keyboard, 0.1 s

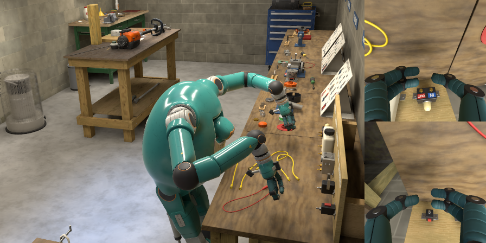R 331 849 1294, 36 90 -22, 33 10 94, 21, tips 0 -20 129, 12 18 130, -12 18 130. L 544 853 1933, 42 90 -5, 35 -11 93, 21, tips 0 20 129, 12 -18 130, -12 -18 130. Base. Camera 954, -1 38 92, 100 3 0

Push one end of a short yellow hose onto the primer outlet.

L> a3 f3 s23 i1 e4 l1
